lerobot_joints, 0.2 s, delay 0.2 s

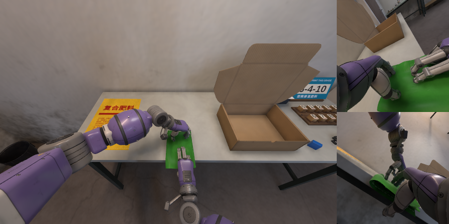R joints 6 22 -51 99 -91 -53 106, 376 -60 807, 74 0 -67, 67 0 74, 75, tips 15 2 125, 24 92 125, 6 92 125, -10 40 67. L joints 68 19 -73 80 64 -49 -19, 476 -60 837, 0 0 -100, -33 94 0, 49, tips 15 -15 125, 24 -79 125, 6 -79 125, -10 -40 66. Torso joints 491. Base. Head 0 46. Camera 133 0 1385, 70 0 -72, 0 -100 0
{"right_j1.pos": 6.2, "right_j2.pos": 22.2, "right_j3.pos": -51.4, "right_j4.pos": 98.5, "right_j5.pos": -91.4, "right_j6.pos": -53.4, "right_j7.pos": 106.2, "right_grip.pos": 79, "right_thumb_x.pos": 14.9, "right_thumb_y.pos": 1.6, "right_thumb_z.pos": 124.7, "right_index_x.pos": 24.0, "right_index_y.pos": 91.9, "right_index_z.pos": 125.5, "right_middle_x.pos": 6.2, "right_middle_y.pos": 92.4, "right_middle_z.pos": 125.3, "right_ring_x.pos": -10.2, "right_ring_y.pos": 40.4, "right_ring_z.pos": 66.6, "left_j1.pos": 67.9, "left_j2.pos": 19.4, "left_j3.pos": -73.2, "left_j4.pos": 80.2, "left_j5.pos": 64.2, "left_j6.pos": -49.2, "left_j7.pos": -18.6, "left_grip.pos": 51, "left_thumb_x.pos": 15.1, "left_thumb_y.pos": -15.1, "left_thumb_z.pos": 124.8, "left_index_x.pos": 23.8, "left_index_y.pos": -78.8, "left_index_z.pos": 125.4, "left_middle_x.pos": 6.3, "left_middle_y.pos": -79.0, "left_middle_z.pos": 125.3, "left_ring_x.pos": -10.0, "left_ring_y.pos": -40.4, "left_ring_z.pos": 66.2, "t1.pos": 491.1, "forward.pos": 0.0, "left.pos": 0.0, "turn_left.pos": 0.0, "pan.pos": 0.0, "tilt.pos": 45.9}

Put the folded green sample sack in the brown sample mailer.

{"right_j1.pos": 5.6, "right_j2.pos": 22.5, "right_j3.pos": -51.4, "right_j4.pos": 99.7, "right_j5.pos": -91.2, "right_j6.pos": -53.6, "right_j7.pos": 105.5, "right_grip.pos": 66, "right_thumb_x.pos": 15.0, "right_thumb_y.pos": 7.2, "right_thumb_z.pos": 124.7, "right_index_x.pos": 23.9, "right_index_y.pos": 83.1, "right_index_z.pos": 125.5, "right_middle_x.pos": 6.2, "right_middle_y.pos": 83.8, "right_middle_z.pos": 125.3, "right_ring_x.pos": -10.2, "right_ring_y.pos": 40.4, "right_ring_z.pos": 66.8, "left_j1.pos": 69.6, "left_j2.pos": 21.5, "left_j3.pos": -72.0, "left_j4.pos": 85.0, "left_j5.pos": 63.6, "left_j6.pos": -52.5, "left_j7.pos": -14.6, "left_grip.pos": 52, "left_thumb_x.pos": 15.1, "left_thumb_y.pos": -14.7, "left_thumb_z.pos": 125.0, "left_index_x.pos": 24.2, "left_index_y.pos": -78.6, "left_index_z.pos": 125.5, "left_middle_x.pos": 6.7, "left_middle_y.pos": -79.7, "left_middle_z.pos": 126.2, "left_ring_x.pos": -9.9, "left_ring_y.pos": -40.5, "left_ring_z.pos": 66.2, "t1.pos": 491.1, "forward.pos": 0.0, "left.pos": 0.0, "turn_left.pos": 0.0, "pan.pos": -0.1, "tilt.pos": 45.9}
